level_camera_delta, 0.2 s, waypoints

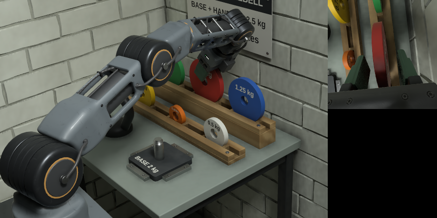R 77 611 1405, -37 80 47, 78 -1 63, 51. Base. Camera 759, -4 46 89, 100 8 0

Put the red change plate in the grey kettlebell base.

R498506502499500500487 B500500500
